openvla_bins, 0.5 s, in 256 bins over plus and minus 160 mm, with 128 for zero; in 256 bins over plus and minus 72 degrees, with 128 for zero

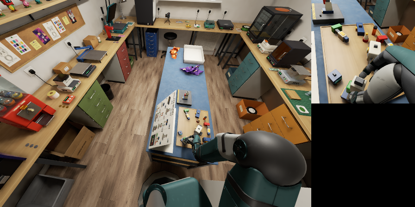R 236 264 768, -40 27 88, 79 -39 48, 18, tips 15 24 125, 15 70 126, 6 43 74. Base. Head 77 55. Camera 1684, 0 -57 -82

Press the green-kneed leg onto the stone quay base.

128 128 128 128 128 128 12 128 133 128 128 122 128 128 128 128 128 128 128 128 128
